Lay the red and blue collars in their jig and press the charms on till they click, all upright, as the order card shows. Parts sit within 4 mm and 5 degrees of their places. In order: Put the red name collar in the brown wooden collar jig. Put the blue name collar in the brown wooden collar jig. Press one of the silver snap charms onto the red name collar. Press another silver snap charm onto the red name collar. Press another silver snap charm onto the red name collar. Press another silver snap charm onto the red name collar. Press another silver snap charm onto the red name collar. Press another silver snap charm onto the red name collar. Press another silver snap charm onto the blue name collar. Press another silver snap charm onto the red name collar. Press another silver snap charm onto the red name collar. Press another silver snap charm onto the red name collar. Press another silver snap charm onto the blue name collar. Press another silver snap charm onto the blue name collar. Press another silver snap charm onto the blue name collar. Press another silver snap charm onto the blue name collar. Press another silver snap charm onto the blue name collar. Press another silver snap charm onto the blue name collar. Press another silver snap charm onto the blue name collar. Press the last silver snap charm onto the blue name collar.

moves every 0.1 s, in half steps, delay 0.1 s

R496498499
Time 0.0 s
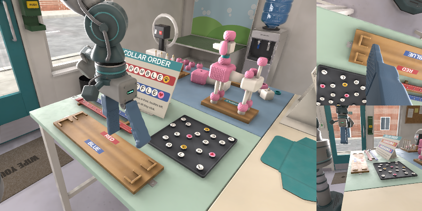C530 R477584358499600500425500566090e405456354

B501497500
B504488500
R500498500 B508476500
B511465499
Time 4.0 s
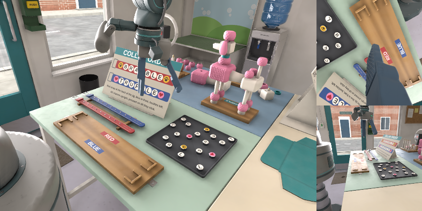C530 R488572395493600498401493491090e440446346

R418498600501466504500
R416498598501468504500
R418500598501468504500
R418498600501468504500
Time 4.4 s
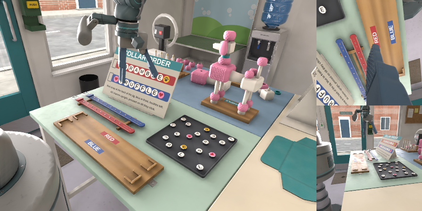C530 R472572416492600496406491467090e436448356

R416498600500468506500
R418498598501470504500
R418500598501472504500
R418500598501472504500
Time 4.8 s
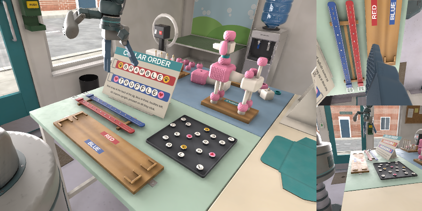C530 R455572437491599493416488447090e433453369

R418500598501474504500
R424500594501476502500
R428500584501476502500
R443500566501478504500
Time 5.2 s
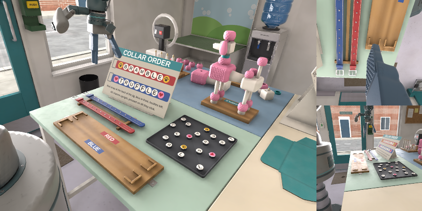C530 R438572457491599490428487432090e427460382

R463502546501482504500
R482502522501490502500
R495500505
hold
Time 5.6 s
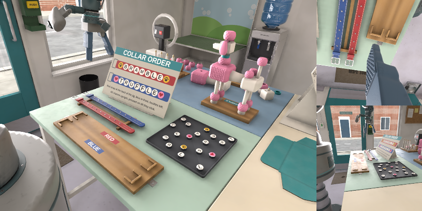C530 R433573464490599489434485426090e426464387

hold
R501498498500500500500
hold
R499500498
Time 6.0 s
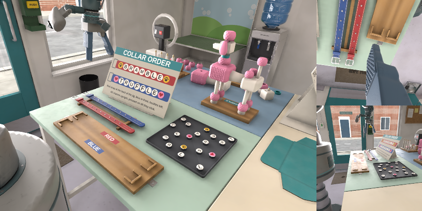C530 R433573464490599489434485426090e426464387

R499506496e501512504
R501518496e501524502
R501530496e501538502
R501538498e501546504
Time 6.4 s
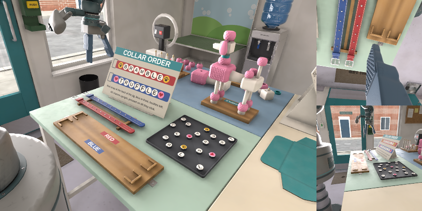C530 R433577464490599489434485426090e426468387

R499546498e500548506
R499550498e502548509
R501546496e500546506
R501540496e501546504
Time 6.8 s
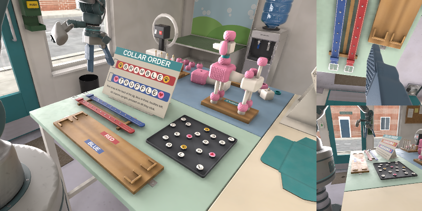C530 R433588464490599489434485426090e426477388

R501538496e501546502
R499536498e499546502
R501538498e501546502
R501540498e501546504
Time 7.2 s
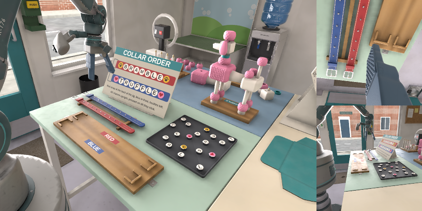C530 R433596464490599489434485426090e426486388

R501540496e501544504
R499536496e501542502
R499538496e501544502
R501540498e501546504
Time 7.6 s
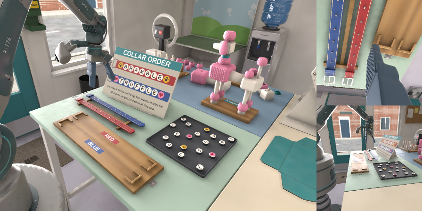C530 R433605463490599489434485426090e426495388

R501540498e501546504
R501538498e501544502
R499536496e499544502
R501538496e501546502
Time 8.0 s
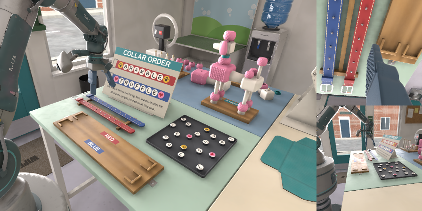C530 R433614464490599489434485426090e426504388

R501540498e501546502
R501540498e501546504
R499536498e499544502
R499528496e500542500
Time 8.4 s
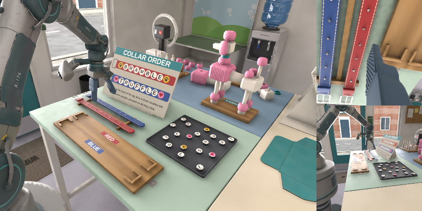C530 R433623464490599489434485426090e426513388

R501518498e500532500
R501506498e501518502
R501500498
hold
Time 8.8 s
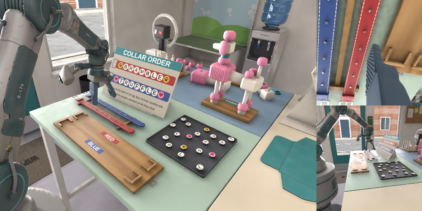C530 R433625464490599489434485426090e426517387

hold
hold
R501506488500498500460
R501514482501496498460
R502524486502496499460
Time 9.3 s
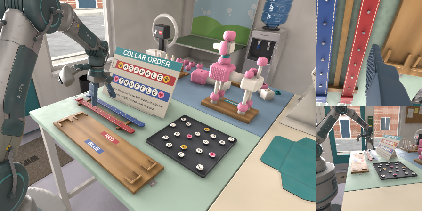C530 R433627462491599489435486426074e426516387

R500528494502496501461
R501522496
R501510498
R501504498
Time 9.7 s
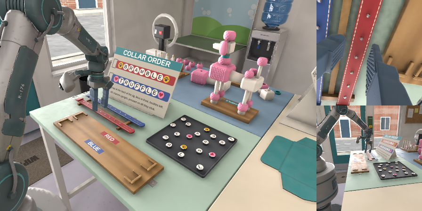C530 R433632461491599490436486424035e426517388

R501504498
R501506496
R501508496
R499514498
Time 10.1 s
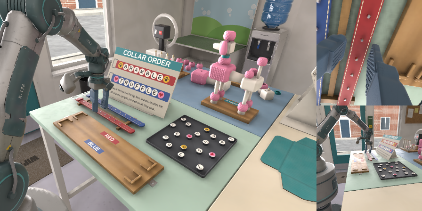C530 R434634461491599490436486424035e426518388

R499518498
R501516498
R501508498
hold
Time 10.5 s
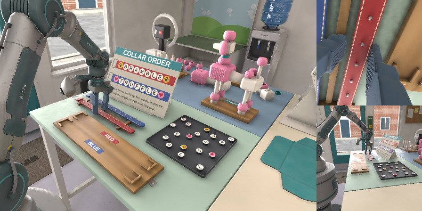C530 R433637461491599490436486424035e427519390

hold
R501498498500500500481
hold
hold
hold
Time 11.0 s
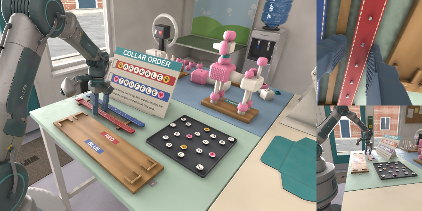C530 R433638461491599489436486424028e427519390

hold
hold
R501492496
R499474496
R502454492502500499500
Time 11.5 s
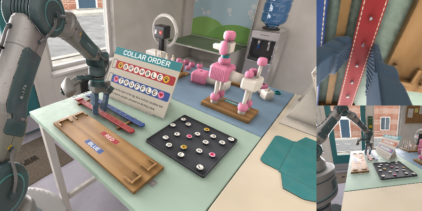C530 R433636461491599489436486424027e426519389

R520452464503500497500
R539464432505502495500
R553480410505502495500
R557492403505502495500
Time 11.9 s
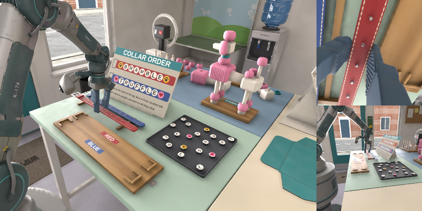C530 R440629450493600493435491424027e427510377

R557498403504502493500
R557498403504502493500
R555496403504500493500
R554500407506500493500
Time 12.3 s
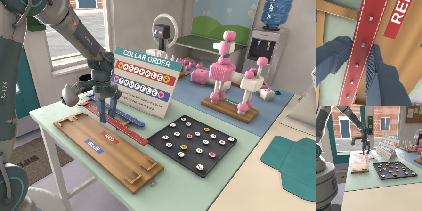C530 R452629430497600498434496425027e429502362

R541510430503502495500
R526518455501502496500
R511514480
R502502492501500498500
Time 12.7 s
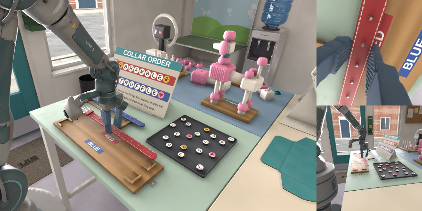C530 R458632419499600500434499425027e431500357

hold
hold
hold
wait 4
R490504491503500497500
